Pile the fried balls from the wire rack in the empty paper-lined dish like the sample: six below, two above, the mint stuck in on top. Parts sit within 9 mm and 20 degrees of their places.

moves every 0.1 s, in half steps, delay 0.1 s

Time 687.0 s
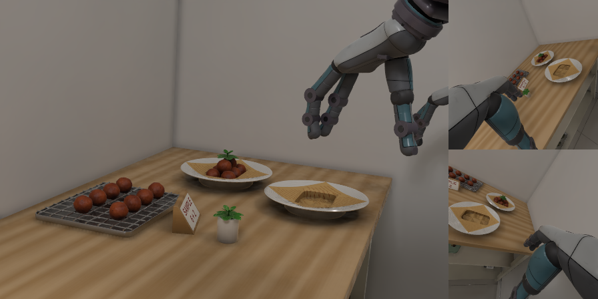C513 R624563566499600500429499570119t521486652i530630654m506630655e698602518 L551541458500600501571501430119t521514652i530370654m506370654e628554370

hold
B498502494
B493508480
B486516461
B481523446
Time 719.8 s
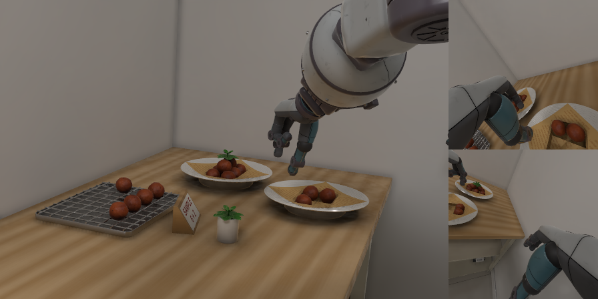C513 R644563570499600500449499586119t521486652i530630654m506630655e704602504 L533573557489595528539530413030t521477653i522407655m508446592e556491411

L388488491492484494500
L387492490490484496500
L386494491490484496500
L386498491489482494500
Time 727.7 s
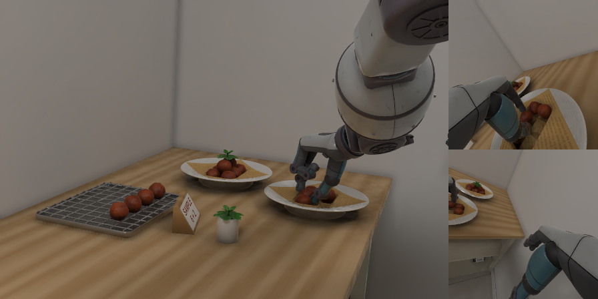C513 R644563570499600500449499586119t521486652i530630654m506630655e704602504 L548589551480594528554534423016t521468653i523420655m509446586e554490416

L500484500t500509500i499490499m500500503
L500470500t500510500i498488499
L494458497t500506500i499492500
L476448490497500500500t500502500m500500505
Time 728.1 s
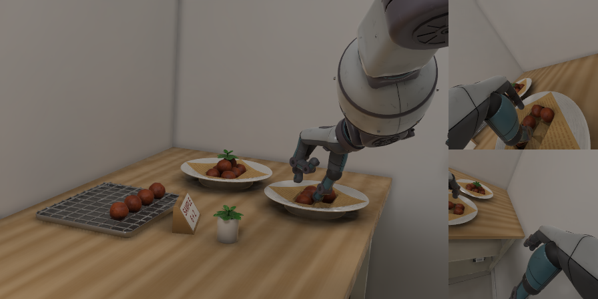C513 R643563570499600500449499586119t521486652i530630654m506630655e704602504 L548584551480594528554534423030t521478653i522409654m509446588e555492413

L454448478t500499500
L428456466496500496500
L409468458494500494500
L397478455492502494500t500499500e526534464
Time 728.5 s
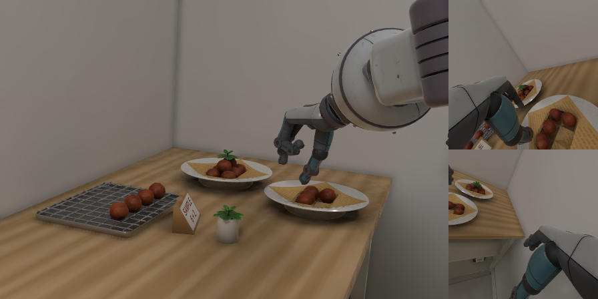C513 R644563570499600500449499586119t521486652i530630654m506630655e704602504 L537574545482595526555531422031t521478653i522407655m509446593e563507399

L396484456492500494500
L396490456492500494500
L395492455492500494500
L395494452490500496500
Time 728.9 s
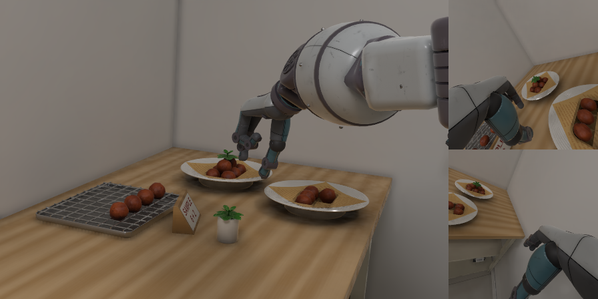C513 R644563570499600500449499586119t521486652i530630654m506630655e703602504 L516571536487597520555524420031t521477653i522407655m509446593e566512394

L395496452490500496500
L396500453490500496500
L395502455490498496500
L395504455490498496500
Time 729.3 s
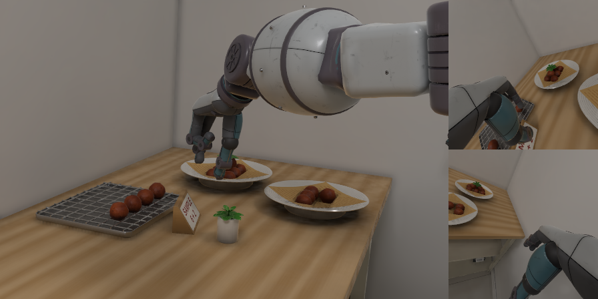C513 R644563570499600500449499586119t521486652i530630654m506630655e704602504 L494571526491599514556517419031t521477653i522407655m509446593e565509395

L396506453492500494500
L396510453492500494500
L399514456490498496500
L411518461490498496500
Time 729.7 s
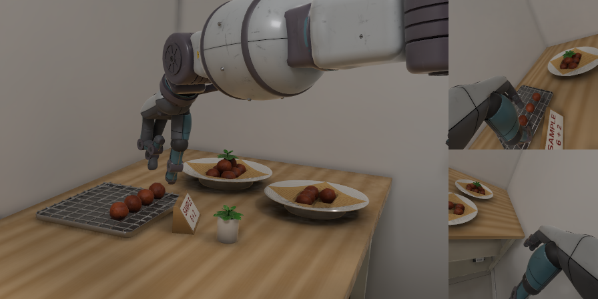C513 R644563570499600500449499586119t521486652i530630654m506630655e704602504 L472572516495600508557509418031t521477653i522407655m509446593e560500403

L427520468490500496500e471452562
L445522478492500494500e477468556
L463522485493500496500
L480518491
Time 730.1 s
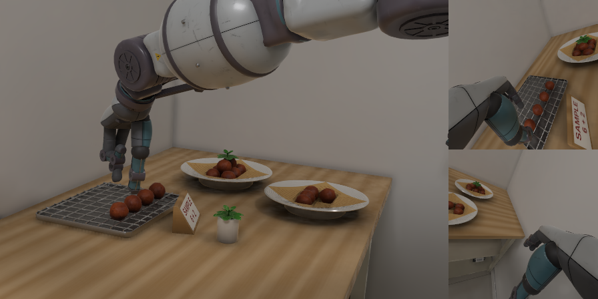C513 R644563570499600500449499586119t521486652i530630654m506630655e703603505 L458577510500600502557502418031t521477653i522407655m509446593e555490415

L492512497497500500500
L499506499
hold
hold
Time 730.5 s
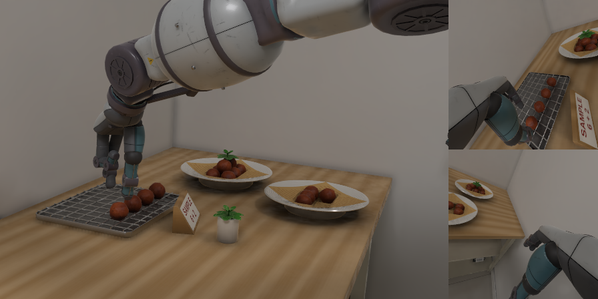C513 R644563570499600500449499586119t521486652i530630654m506630655e703603505 L457579509500600500557500418031t521477653i522407655m509446593e553489420

L500520497t500497500i500503500
L499540496t500495500i501505500
L499546496t500495500
L499534499t500496500i501505500
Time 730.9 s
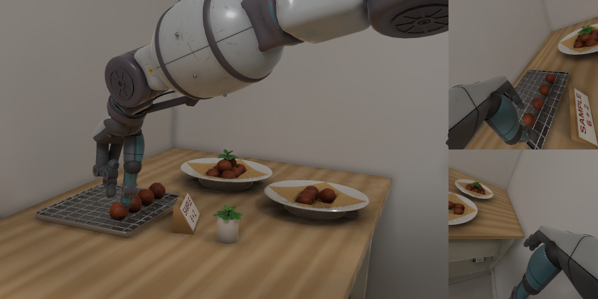C513 R644563570499600500449499586119t521486652i530630654m506630655e703603505 L457584508500600500557500418026t522474653i522410655m509446593e553489421

L500522500t500496500i500505500
L501514499t500496500
Lt500496500i500505500
Lt500496500i501505500
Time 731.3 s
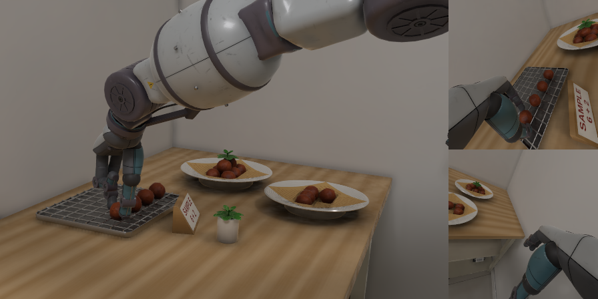C513 R644563570499600500449499586119t521486652i530630654m506630655e703603505 L457588508500600500557500418019t522469653i523415655m509446593e552490423

Lt500496500i500499500
Lt500499500i500499500
Lt500497499i501505499m500500499
Lm500500496
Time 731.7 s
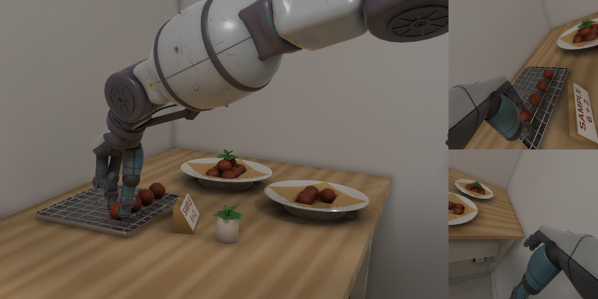C513 R644563570499600500449499586119t521486652i530630654m506630655e703603505 L457588508500600500557500418016t522467653i523416655m509446593e552490422

hold
Li500504499m500500496
L500498500t500497499m500500497
L500488500m500500497
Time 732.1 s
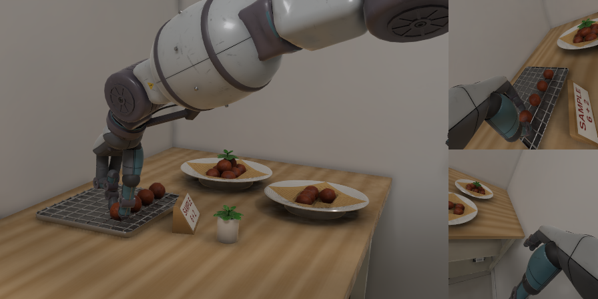C513 R644563570499600500449499586119t521486652i530630654m506630655e703603505 L457588508500600500557500418015t522467653i523418655m509446588e552490422

L500474500i500502500
L504454501497502500500
L514440506497504500500
L545438518496508499500
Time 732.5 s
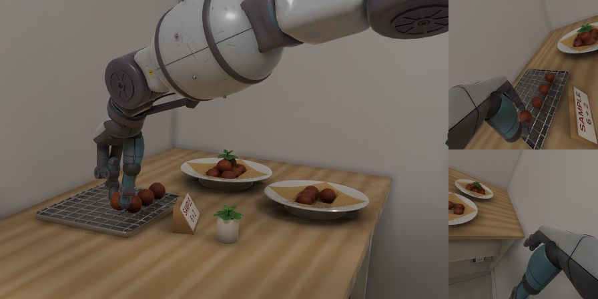C513 R643563570499600500449499586119t521486652i530630654m506630655e703603505 L457582508500600499557499418014t522467653i523418655m509446586e553489420

L576450527492512497500
L594464534490516496500
L601476535490516496500
L606486537490518496500
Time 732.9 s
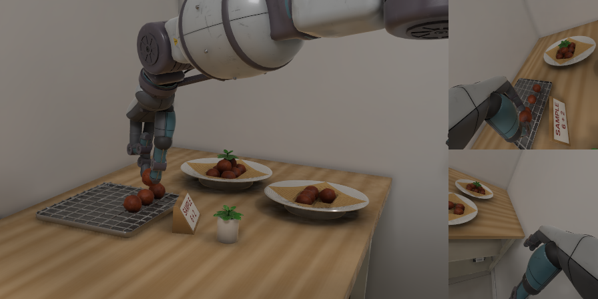C513 R644563570499600500449499586119t521486652i530630654m506630655e703603505 L473572514501600494549494413014t522466653i523418655m509446586e556491412

L606490537490518496500
L606494537492518494500
L607496538492518494500
L607500538490518496500
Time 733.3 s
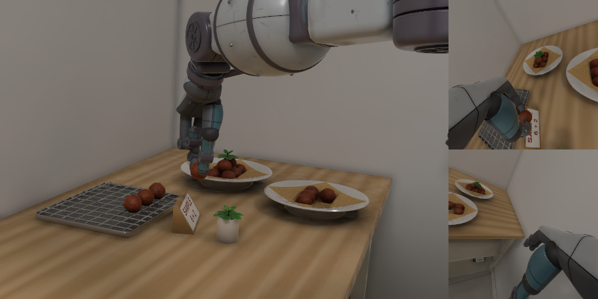C513 R644563570499600500449499586119t521486652i530630654m506630655e703603505 L494570521502599487538488408014t522466653i523418655m509446586e558495407

L606502537490516496500
L606504537490516496500
L606504537492518494500
L606506537490518493500e488472528
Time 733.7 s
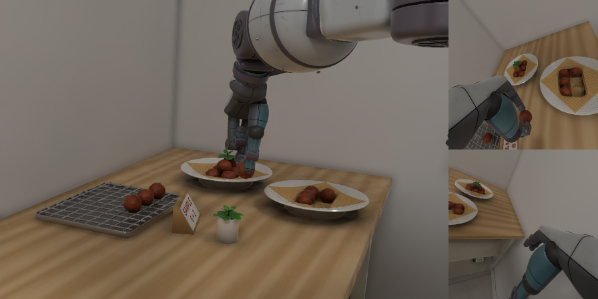C513 R644563570499600500449499586119t521486652i530630654m506630655e703603505 L516570528501598480527481406014t522466653i523418655m509446586e557493408

Re503498497 L606510537489516494500e487468535
L604516538490516496500
L601516538492516494500
L590524530492518494500
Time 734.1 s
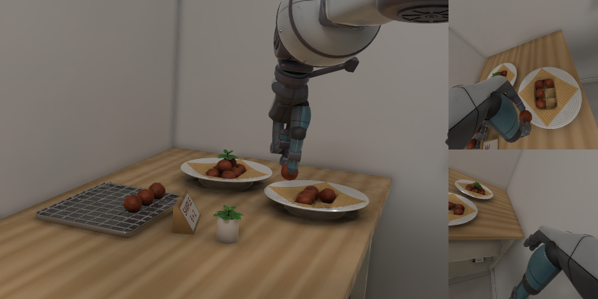C513 R643563570499600500449499586119t521486652i530630654m506630655e703602504 L538573535501596473514473405014t522466653i523418655m509446586e555486415

L575524525492516494500
L552526519493514496500
L532524513494512497500
L517520506497508497500
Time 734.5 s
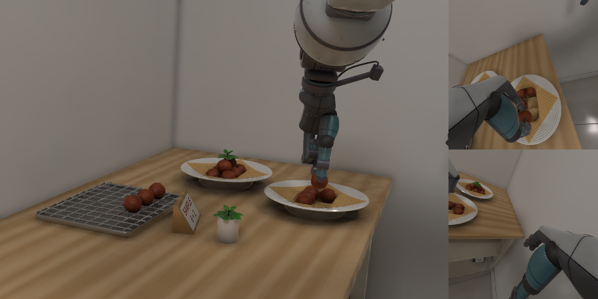C513 R644563570499600500449499586119t521486652i530630654m506630655e704602504 L552577540500594467503467406014t522466653i523418655m509446586e552478426

L507512502499504499500
hold
hold
L500500500
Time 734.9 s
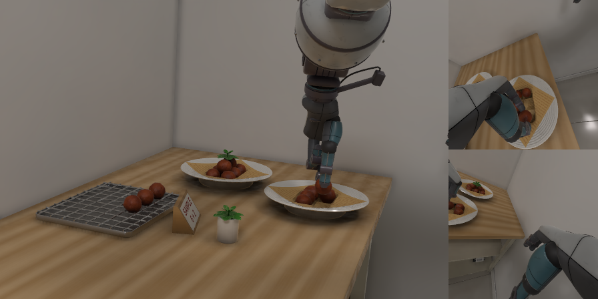C513 R643563570499600500449499586119t521486652i530630654m506630655e704602504 L553580540499594466500466406014t522466653i523418655m509446586e552477430

hold
hold
L499516501
L500532503
L500540503
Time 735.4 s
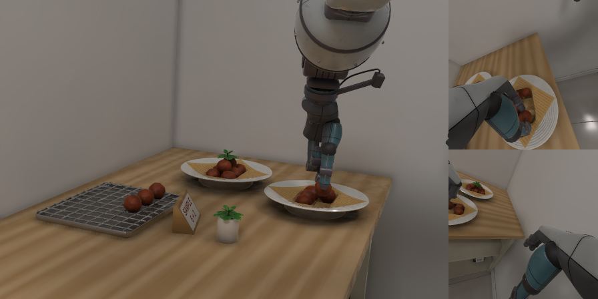C513 R644563570499600500449499586119t521486652i530630654m506630655e703602504 L553582541500594466500466406014t522466653i523418655m509446586e552477430

L499534501
L500524500
L501516499
hold
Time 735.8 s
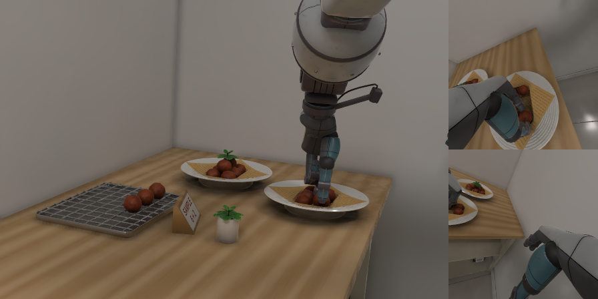C513 R643563570499600500449499586119t521486652i530630654m506630655e704602504 L553588541500594466500466406014t522466653i523418655m509446586e551477434

L500502500
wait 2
Lt500499500i500502500
L500502500t500501500i500501500
Li500499500
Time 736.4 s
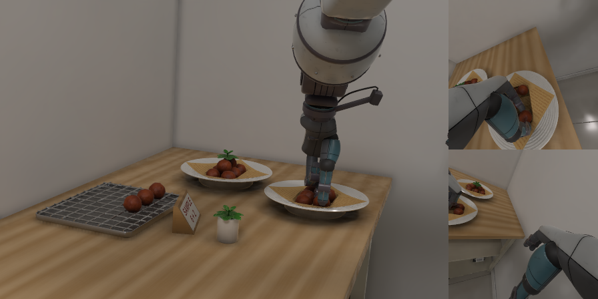C513 R644563570499600500449499586119t521486652i530630654m506630655e703602504 L553589541499594466500466406014t522467653i523418655m509446586e551477434

Lt500501500
L500498500t500501500i500498500
L500496500t500501500i500498500
L500490500t500505500i499494500m500500501
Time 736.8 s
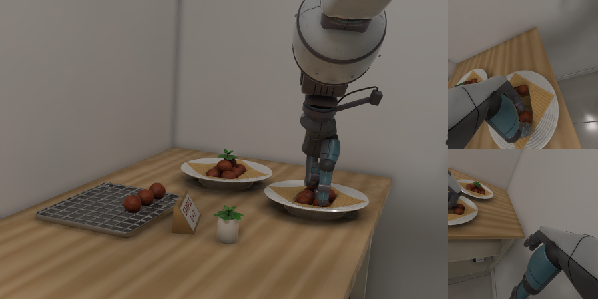C513 R644563570499600500449499586119t521486652i530630654m506630655e704602504 L553589541499594466500466406017t521468653i523417655m509446586e551477434

L500484500t500509500i499491499m500500503
L500472500i499492500m500501504
L497462500i499495500m499500505
L479450495500498500500
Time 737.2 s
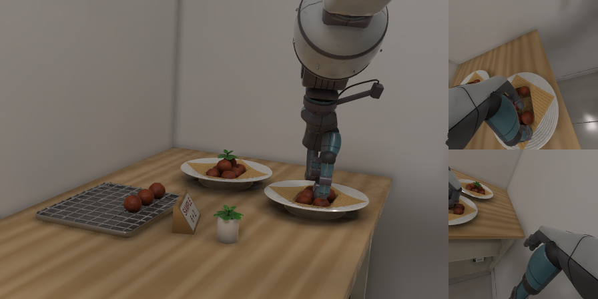C513 R644563570499600500449499586119t521486652i530630654m506630655e703602504 L553585541499594466500466406029t521476653i522408655m509446589e551477432

L455446491503494500500m500499503
L427454482506490500500e509526452
L407468476507486502500t500500501e509532452
L396480473508482503500e509530461
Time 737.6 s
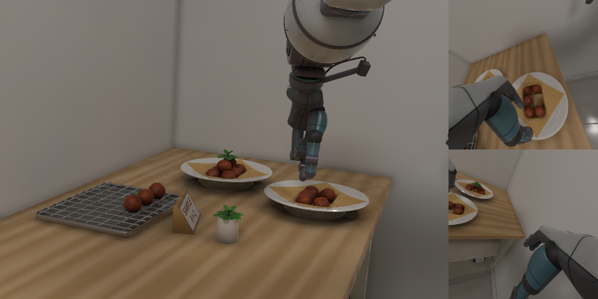C513 R644563570499600500449499586119t521486652i530630654m506630655e704602504 L543574538501595469505469405031t521477653i521407655m509446593e553479425

L394484474510482504500e509524466
L396488476510482504500e507524470
L396490476510482504500e505520482
L394496474510482504500
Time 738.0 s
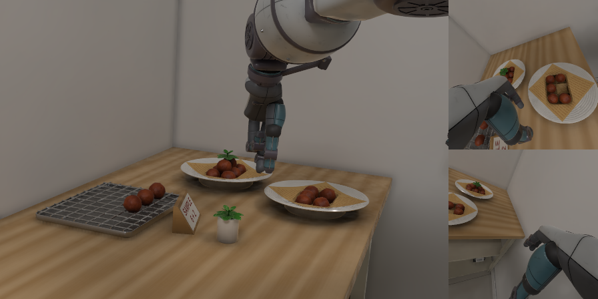C513 R644563570499600500449499586119t521486652i530630654m506630655e703602504 L521571534503597476518476405031t521477654i521407655m509445593e554485417

L393500473508482506500
L394500474508480506500
L396502473511480506500
L396506473511482506500
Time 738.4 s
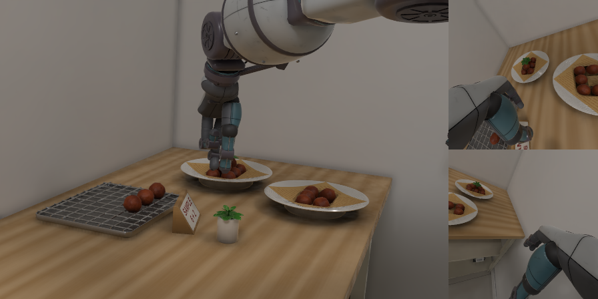C513 R643563570499600500449499586119t521486652i530630654m506630655e704602504 L499571529504598483532483407031t521477654i521407655m509445593e555486416

L394508474510482504500
L394510474510482504500
L399514476511480506500
L411520478510480507500
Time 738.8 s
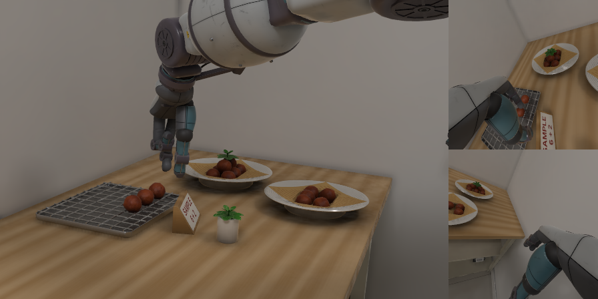C513 R644563570499600500449499586119t521486652i530630654m506630655e704602504 L477573523503600491544491411031t521477654i521407655m509445593e553485419

L427522482508482506500
L446524485508484506500
L465524492507488504500
L482518495506492503500
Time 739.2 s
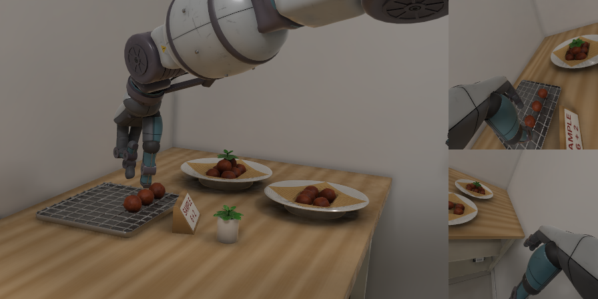C513 R643563570499600500449499586119t521486652i530630654m506630655e704602504 L463577520501600498555498417031t521477654i521407655m509445593e552485424

L493512501503494503500
hold
hold
hold
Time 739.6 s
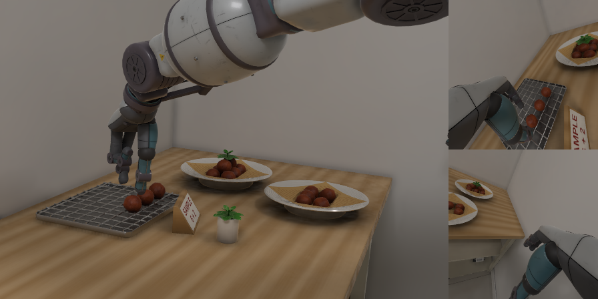C513 R644563570499600500449499586119t521486652i530630654m506630655e704602504 L461579520500600500558500418031t521477654i521407655m509445593e552486425

hold
L500520500t500496500i500504500
L500536503t500494500i501506500
L500542503i501506500
L500532503t500495500i501506500
